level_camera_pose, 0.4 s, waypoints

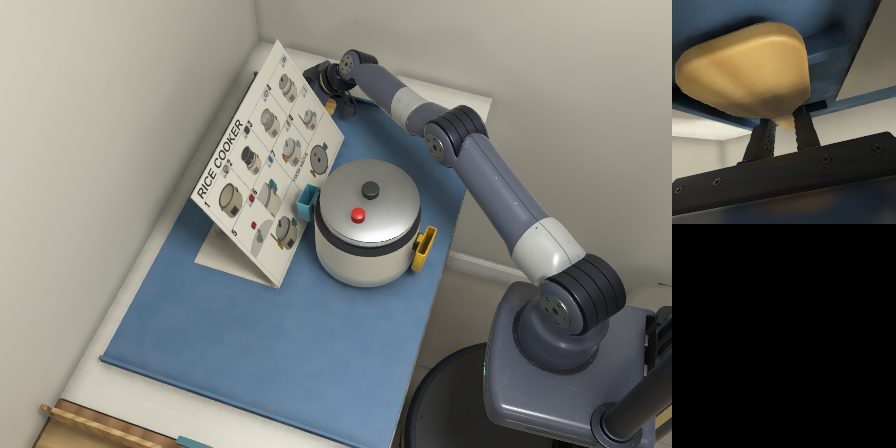R -101 1312 1185, -68 69 23, -32 0 -95, 23. Base. Camera 2199, 0 85 53, 100 0 0
R475828546432569523468500405023 B500500500

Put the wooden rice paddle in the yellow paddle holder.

R477825546431569524468501405000
